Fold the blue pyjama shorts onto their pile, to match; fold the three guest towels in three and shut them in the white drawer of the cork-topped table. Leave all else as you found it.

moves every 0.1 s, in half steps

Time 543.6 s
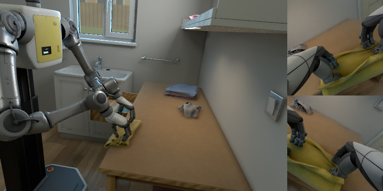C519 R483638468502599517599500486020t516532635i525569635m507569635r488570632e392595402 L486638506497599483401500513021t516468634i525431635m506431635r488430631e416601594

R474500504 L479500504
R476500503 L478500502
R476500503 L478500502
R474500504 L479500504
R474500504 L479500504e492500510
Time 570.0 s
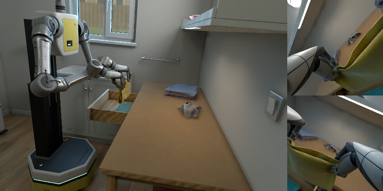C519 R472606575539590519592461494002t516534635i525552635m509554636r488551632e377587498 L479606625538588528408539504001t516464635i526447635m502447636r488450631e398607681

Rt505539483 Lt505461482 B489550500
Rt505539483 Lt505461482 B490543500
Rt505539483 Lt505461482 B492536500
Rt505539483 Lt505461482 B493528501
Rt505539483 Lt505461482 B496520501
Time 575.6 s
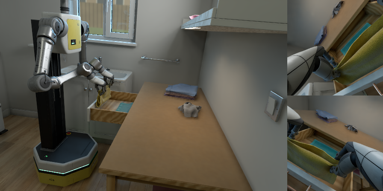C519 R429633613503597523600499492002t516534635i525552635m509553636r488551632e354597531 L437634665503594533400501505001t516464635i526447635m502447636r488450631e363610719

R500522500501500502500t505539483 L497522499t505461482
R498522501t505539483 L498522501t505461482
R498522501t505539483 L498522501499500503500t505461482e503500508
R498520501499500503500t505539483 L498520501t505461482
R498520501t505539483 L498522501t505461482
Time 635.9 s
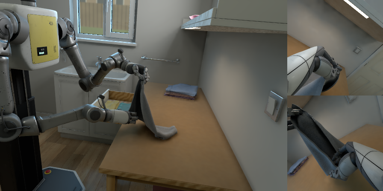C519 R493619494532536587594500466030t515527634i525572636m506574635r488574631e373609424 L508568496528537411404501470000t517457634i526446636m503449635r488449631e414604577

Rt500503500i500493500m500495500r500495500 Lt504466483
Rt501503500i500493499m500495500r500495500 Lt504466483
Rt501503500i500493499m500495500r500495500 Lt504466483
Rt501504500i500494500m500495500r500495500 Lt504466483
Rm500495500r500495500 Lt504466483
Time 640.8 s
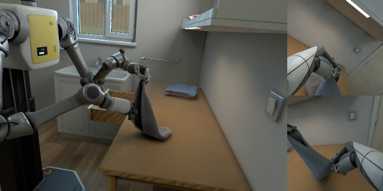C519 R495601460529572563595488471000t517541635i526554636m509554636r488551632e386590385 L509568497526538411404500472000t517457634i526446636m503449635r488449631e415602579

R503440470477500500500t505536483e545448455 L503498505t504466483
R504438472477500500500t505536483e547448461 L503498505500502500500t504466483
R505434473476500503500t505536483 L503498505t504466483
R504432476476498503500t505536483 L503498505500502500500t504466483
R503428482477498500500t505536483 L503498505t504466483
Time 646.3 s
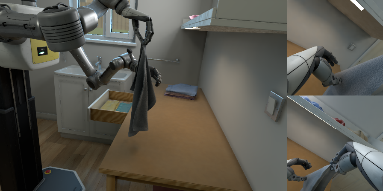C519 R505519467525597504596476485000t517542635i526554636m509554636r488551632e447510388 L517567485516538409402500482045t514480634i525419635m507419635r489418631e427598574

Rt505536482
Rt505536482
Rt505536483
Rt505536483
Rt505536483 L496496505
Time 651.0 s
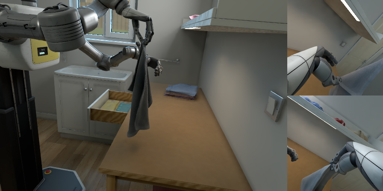C519 R505519467525597504596476485000t517542635i526554636m509554636r488551632e447510388 L516558510484534407401500517045t514480634i525419635m507419635r489418631e434573614

R498498497501506502500t505536483e501490497 L496500500500498500500
R499498494504512502500t505536482e498476497 L495502503500496500500
R498496489507520503500t505536482e496462498 L496504505500494500500
R497496488509524504500t505536483e495460496 L495504503500494500500
R499498487510524505500t505536482e494458499 L493504504500494500500
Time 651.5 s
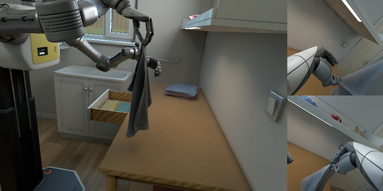C519 R505519465523597505594479472000t517542635i526554636m509554636r488551632e447503388 L516559511487534407401500513045t514480634i525419635m507419635r489418631e432575614

R500498486510524505500t505536482e494462499 L494506506502494499500
R502498485510526505500t505536482e493462497 L494510506500492500500
R504498483510526505500t505536482e494460501 L496508505500492500500
R504498483510524505500t505536482e493462500 L496508505500492500500
R504498483509524504500t505536482e493460504 L494510506502494499500
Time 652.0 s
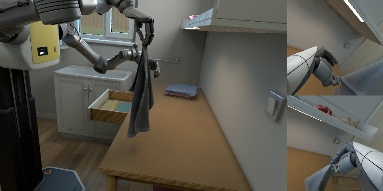C519 R507520462520598509586487451000t517542635i526554636m509554636r488551632e445493387 L516562513493534406400500507045t514480634i525419635m507419635r489418631e428579613

R504500483508524505500t505536482e493462504 L494512506502494499500
R505500482509526506500t505536482e494462506 L494510506500494500500
R505500482510526505500t505536482e495472503 L494512506500492500500
R505500482509526504500t505536482e497476507 L494514506500492500500
R504502481509524504500t505536482e496478505 L493514504500492500500
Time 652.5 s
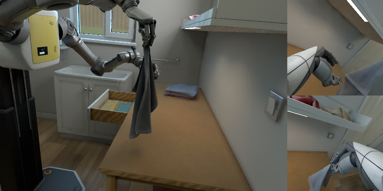C519 R509520458518597513573495432000t517542635i526554636m509554636r488551632e443484388 L515565514499535406400500501045t514480634i525419635m507419635r489418631e424583611

R506500480510524505500t505536482e497478507 L494514506500494500500
R507500481510524505500t505536482e497480507 L494514506502494499500
R507502481509524506500t505536482e496476509 L494514506502494499500
R507502481508524505500t505536482e498480508 L494514506500492500500
R508502479509526504500t505536482e501492506 L494514506500492500500
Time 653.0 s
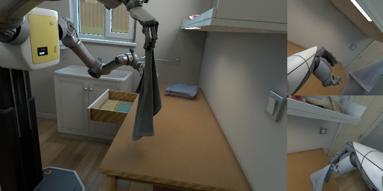C519 R511521453517597518557505418000t517542635i526554636m509554636r488551632e441478389 L515570516505535407400500495045t514480634i525419635m507419635r489418631e419587609

R510506478509526504500t505536482e505504504 L493516504500492500500
R512510474510526505500t505536482 L494518506500492500500
R514516473509524506500t505536482 L494518506500492500500
R516520473509524506500t505536482 L494520506500490500500
R516524476509524504500t505536482 L493522507500490500500
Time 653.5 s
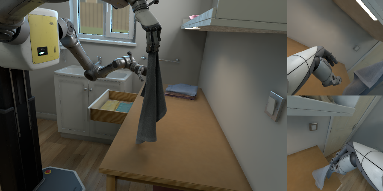C519 R515525447517596522537515408000t517542635i526554636m509554636r488551632e442480389 L514575518512536407401500487045t514480634i525419635m507419635r489418631e413592605

R512526481508522502500t505536482 L493522507500490500500
R507530489507518503500t505536482 L493524507502492499500
R505534497504512502500t505536482 L492524505502492499500
R503540505t505536482 L490526506500492500500
R504544510t505536482 L490526506500492500500
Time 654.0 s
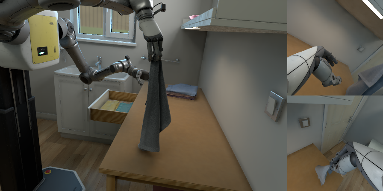C519 R518534445517595525524520405000t517542635i526554636m509554636r488551632e445485390 L513581520519536409402500480045t514480634i525419635m507419635r489418631e406598601

R503548512t505536482 L490526506502492499500
R501550513t505536482e514524510 L492526505503492501500
R501546516t505536482 L492524505501492502500
R500540519t505536482 L492522505500492500500
R501536521t505536482 L492520505500494500500
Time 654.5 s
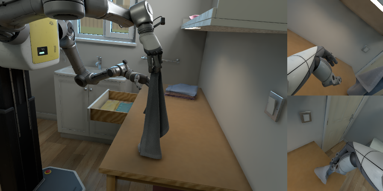C519 R519546449518595525524520405000t517542635i526554636m509554636r488551632e448491392 L511588522525537411404500473045t514480634i525419635m507419635r489418631e399602596

R499534522t505536482 L493518507500494500500
R500532526t505536482 L493516507500494500500
R501530528t505536482 L493516507500494500500
R501528532t505536482 L493516504500494500500
R501528535t505536482 L493516504500494500500
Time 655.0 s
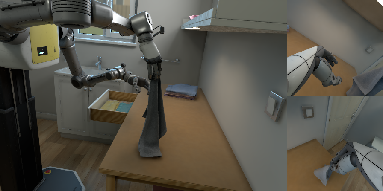C519 R520554456517595525524520405000t517542635i526554636m509554636r488551632e452497397 L510593524530537412405500468045t514480634i525419635m507419635r489418631e394604592

R501526539t505536482 L493514504500494500500e487508487
R500524542t505536482 L494514506500492500500e487508487
R502522544t505536482 L494512506500492500500e488508484
R501522547t505536482 L494512506502494499500e488508481
R500520549t505536482 L495510503502494499500
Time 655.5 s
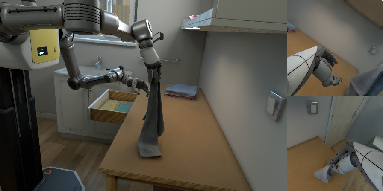C519 R521561467517595524524520405000t517542635i526554636m509554636r488551632e456501406 L510597525535537414407500462045t514480634i525419635m507419635r489418631e389606588

R498516546t505536482e516510540 L495508503500494500500
R498510539t505536482e512506535 L497504502
R499504524t505536482e508502524 L496502500500498500500
Rt505536482
R497498502t505536482
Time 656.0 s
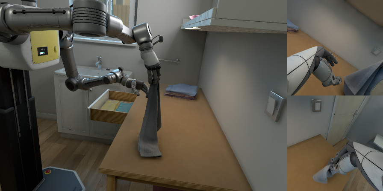C519 R522564476518595524524520405000t517542635i526554636m509554636r488551632e459502413 L509598526538537415409500459045t514480634i525419635m507419635r489418631e387608585

Rt505536482
Rt505536482
Rt505536482
Rt505536482
Rt505536482
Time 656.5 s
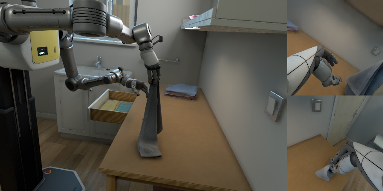C519 R521564476518595525524520405000t517542635i526554636m509554636r488551632e459502413 L509598526538537415409500459045t514480634i525419635m507419635r489418631e387607585

Rt505536482
Rt505536482
Rt505536482
Rt505536482
Rt505536482
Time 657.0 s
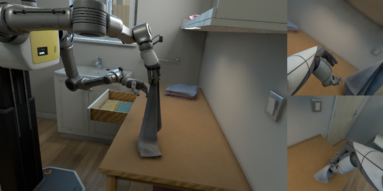C519 R521564476518595525524520405000t517542635i526554636m509554636r488551632e459502413 L509598526538537415409500459045t514480634i525419635m507419635r489418631e387607585

Rt505536482
Rt505536482
Rt505536482
Rt505536482
Rt505536482
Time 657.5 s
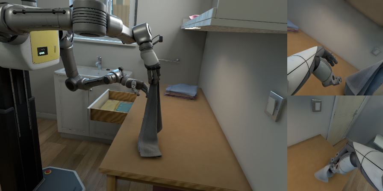C519 R521564476518595525524520405000t517542635i526554636m509554636r488551632e459502413 L509598526538537415409500459045t514480634i525419635m507419635r489418631e387607585

Rt505536482
Rt505536482
Rt505536482
Rt505536482
Rt505536482
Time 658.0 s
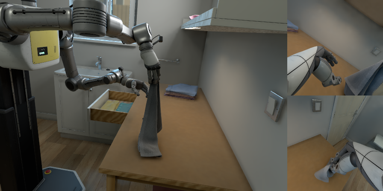C519 R521564476518595525524520405000t517542635i526554636m509554636r488551632e459502413 L509598526538537415409500459045t514480634i525419635m507419635r489418631e387607585

Rt505536482
Rt505536482
Rt505536482
Rt505536482
Rt505536482
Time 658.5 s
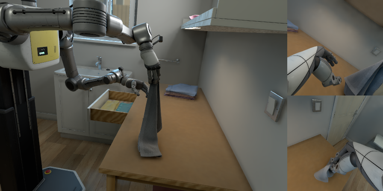C519 R521564476518595525524520405000t517542635i526554636m509554636r488551632e459502413 L509598526538537415409500459045t514480634i525419635m507419635r489418631e387607585

Rt505536482
Rt505536482
Rt505536482
Rt505536482
Rt505536482
Rt505536482
Rt505536482 Le513488532
Rt505536482 Le527474570
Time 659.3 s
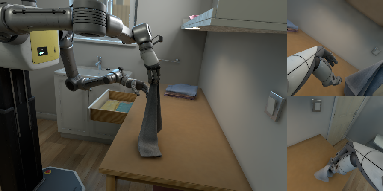C519 R521564476518595525524520405000t517542635i526554636m509554636r488551632e459502413 L509598526538538415409500459045t514480634i525419635m507419635r489418631e387607587

Rt505536482 Le536462591
Rt505536482 Le541456588
Rt505536482 Le544452581
Rt505536482 Le547448575
R498498497t505536482 Le549446571
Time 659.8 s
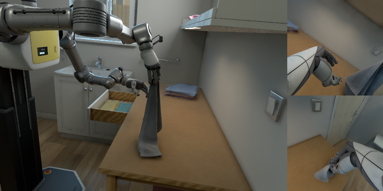C519 R521564476518595525524520405000t517542635i526554636m509554636r488551632e459502413 L509598526538538416409500459045t514480634i525419635m507419635r489418631e396596608

Rt505536482 Le552442564
Rt505536482 Le553440559
R497498499t505536482 L496498498499498498500t500501500i500498500m500498500r500499500e539456537
R498498504t505536482 L494500494499494498500
R498498508t505536482 L489502490498488501500r500499500
